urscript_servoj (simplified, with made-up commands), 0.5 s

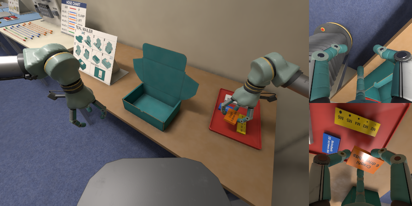R joints 76 63 -73 107 -135 119 44, 457 -365 883, 0 0 -100, -75 66 0, 52, tips 0 -33 146, 30 17 146, -30 17 146. L joints 109 53 -108 121 -112 99 66, 415 251 928, -1 0 -100, 86 50 -1, 66, tips 0 41 146, 36 -21 147, -35 -20 147. Torso joints 305. Base. Head -1 47. Camera 105 -1 1339, 68 -1 -73, -1 -100 0
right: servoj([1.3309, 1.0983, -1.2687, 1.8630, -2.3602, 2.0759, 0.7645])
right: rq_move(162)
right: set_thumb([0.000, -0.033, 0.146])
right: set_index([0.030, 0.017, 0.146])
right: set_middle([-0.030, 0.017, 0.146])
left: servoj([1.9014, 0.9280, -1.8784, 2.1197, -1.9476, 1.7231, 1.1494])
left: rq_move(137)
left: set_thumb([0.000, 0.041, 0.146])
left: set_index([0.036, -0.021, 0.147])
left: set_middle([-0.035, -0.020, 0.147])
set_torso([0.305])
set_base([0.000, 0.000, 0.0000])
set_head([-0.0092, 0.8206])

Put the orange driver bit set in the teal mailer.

right: servoj([1.3872, 1.0928, -1.2403, 2.0673, -2.3426, 2.1925, 0.8959])
right: rq_move(189)
right: set_thumb([0.000, -0.031, 0.145])
right: set_index([0.022, 0.014, 0.144])
right: set_middle([-0.022, 0.015, 0.144])
left: rq_move(136)
left: set_middle([-0.036, -0.020, 0.147])
set_base([0.000, 0.000, 0.0002])
